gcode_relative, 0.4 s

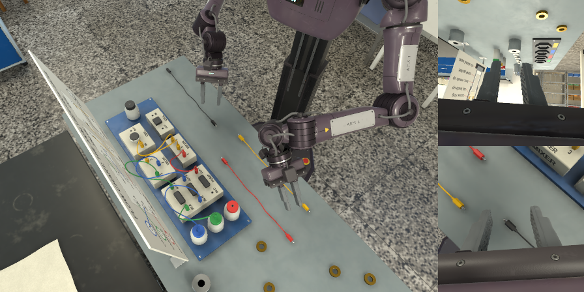R 359 -182 149, 48 25 -84, 46 -89 0, 46. L 577 247 211, 42 66 -63, -84 54 0, 24. Base. Camera 968 248 1046, -44 -28 -85, -55 83 1

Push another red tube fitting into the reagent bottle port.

T1 G91 G1 X0.4 Y1.6 Z0.5
T2 G91 G1 X-0.1 Y0.3 Z-31.9
